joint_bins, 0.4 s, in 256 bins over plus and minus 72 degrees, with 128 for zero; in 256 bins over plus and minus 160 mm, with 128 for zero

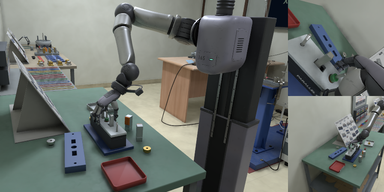R joints 112 42 32 118 34 50 -65, 477 -155 72, 0 0 -100, 99 -15 0, 52, tips 13 8 105, 20 73 105, 5 73 105, -8 34 50. Torso joints 826. Base. Camera 886 547 436, -61 -73 -31, -78 63 5

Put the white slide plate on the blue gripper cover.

136 129 127 132 135 128 123 118 128 128 128 128 128 128 128 128 128 128 129 127 128 128 128 128
